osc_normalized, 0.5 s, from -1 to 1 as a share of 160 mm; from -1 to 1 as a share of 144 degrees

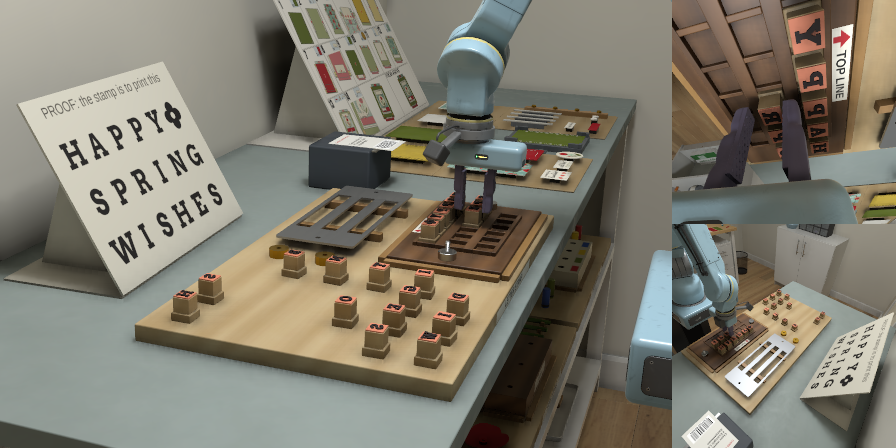R 438 -55 895, 1 1 -100, 100 -1 1, 27. Camera 135 1246 1287, 34 -89 -31, -93 -36 2

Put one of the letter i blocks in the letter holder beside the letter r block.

[0.006, 0.616, 0.036, -0.003, 0.000, 0.019, 0.10]
